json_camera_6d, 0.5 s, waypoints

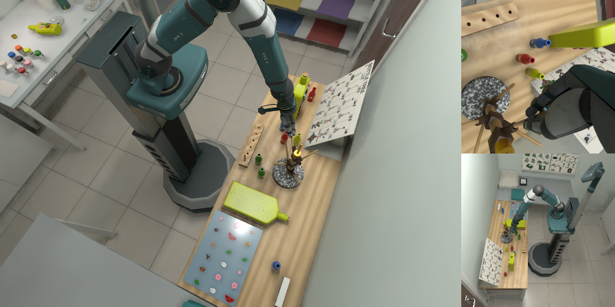R 240 -80 980, 27 88 39, 26 -46 85, 0, tips 15 39 124, 21 54 125, 4 53 125. Base. Camera 1163, -6 -40 -91
{"arm": {"position": [0.240, -0.080, 0.980], "rotation": [-0.925, 0.128, 0.358, 0.264, -0.461, 0.847], "gripper": 0.000, "thumb": [0.015, 0.039, 0.124], "index": [0.021, 0.054, 0.125], "middle": [0.004, 0.053, 0.125]}, "base": [0.000, 0.000, 0.000]}

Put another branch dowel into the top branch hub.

{"arm": {"position": [0.245, -0.076, 0.984], "rotation": [-0.924, 0.127, 0.361, 0.269, -0.458, 0.847], "gripper": 0.000, "thumb": [0.016, 0.042, 0.124], "index": [0.021, 0.052, 0.124], "middle": [0.004, 0.053, 0.125]}, "base": [0.000, 0.000, 0.000]}
